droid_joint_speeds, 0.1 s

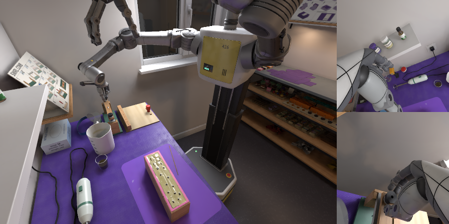R joints 73 67 -91 68 -103 95 -42, 599 -526 146, 0 0 -100, -52 -85 0, 33, tips 15 26 134, 25 75 135, 7 75 135, -11 44 71. L joints 110 39 -63 89 79 -97 73, 676 -5 606, 0 0 -100, -100 0 0, 104, tips 9 10 133, 25 -112 135, 6 -113 135, -11 -113 131. Torso joints 887. Base. Camera 893 461 687, -54 -61 -58, -74 67 -1

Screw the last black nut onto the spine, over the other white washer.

[0.06, 0.49, -0.12, 1.00, -0.77, -0.89, -1.16, 0.68, 0.000, 0.000, 0.000, 0.000, 0.000, 0.000, 0.000, 0.000, 0.000, 0.000, 0.000, 0.000, 0.00, 0.00, 0.00, 0.00, 0.00, 0.00, 0.00, 0.00, 0.000, 0.000, 0.000, 0.000, 0.000, 0.000, 0.000, 0.000, 0.000, 0.000, 0.000, 0.000, 0.000, 0.000, 0.000, 0.00]
